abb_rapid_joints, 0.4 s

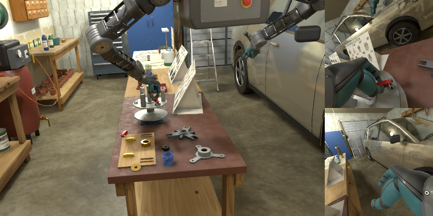R joints 40 78 -83 114 -8 -49 161, 503 -391 319, 57 35 -74, 53 -85 0, 26, tips 15 18 125, 15 76 126, 6 43 74, -10 41 66. L joints 31 53 -74 90 85 -24 -47, 431 208 162, 4 -3 -100, -44 90 -4, 1, tips 16 -34 124, 18 -56 125, 7 -45 62, -10 -43 56. Torso joints 659. Base. Camera -1190 549 704, 91 -21 -34, -25 -97 -6
T_ROB_R: MoveAbsJ [40.1,77.9,-83.5,113.9,-7.9,-49.4,161.3], vmax, fine, tool0;
T_ROB_R: g_MoveTo 26.1;
T_ROB_R: Set_thumb [15.3,18.3,124.7];
T_ROB_R: Set_index [15.1,75.7,125.7];
T_ROB_R: Set_middle [6.3,43.2,73.8];
T_ROB_R: Set_ring [-10.0,40.5,65.7];
T_ROB_L: MoveAbsJ [31.2,53.5,-74.1,90.1,85.3,-24.5,-47.3], vmax, fine, tool0;
T_ROB_L: g_MoveTo 1.1;
T_ROB_L: Set_thumb [15.8,-34.1,123.8];
T_ROB_L: Set_index [17.5,-55.7,125.2];
T_ROB_L: Set_middle [6.6,-44.7,62.4];
T_ROB_L: Set_ring [-9.9,-43.1,55.9];
Set_torso [659.0];
Set_base [0.0,0.0,0.0];

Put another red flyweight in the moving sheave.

T_ROB_R: g_MoveTo 26.0;
T_ROB_R: Set_thumb [15.3,17.6,124.6];
T_ROB_R: Set_index [15.0,75.9,125.6];
T_ROB_R: Set_middle [6.3,43.2,73.2];
T_ROB_R: Set_ring [-10.0,40.7,65.7];
T_ROB_L: MoveAbsJ [30.5,52.4,-74.0,88.5,85.8,-23.7,-48.3], vmax, fine, tool0;
T_ROB_L: g_MoveTo 0.0;
T_ROB_L: Set_thumb [17.6,-46.5,119.8];
T_ROB_L: Set_index [19.0,-42.3,119.7];
T_ROB_L: Set_middle [6.5,-44.7,62.3];
T_ROB_L: Set_ring [-9.9,-43.2,56.0];
Set_base [-0.1,0.0,0.0];
